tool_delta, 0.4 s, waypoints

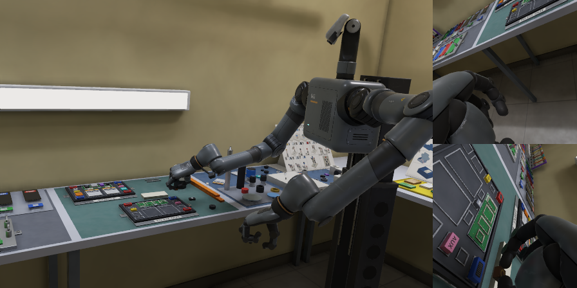R -139 529 1501, -27 88 38, -91 -11 -40, 2, tips 17 32 107, 25 56 109, 6 45 63, -14 42 56. L 151 489 947, -1 100 0, 93 1 -38, 16, tips 17 -24 108, 26 -69 109, 6 -44 75, -13 -40 66. Base. Camera 588, 2 21 98, 100 -8 0

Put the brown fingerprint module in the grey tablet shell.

R521511508500500500498t501506497i500493496r500500500 L500500500t500501500i500499499m500500500r500500500 B500500500
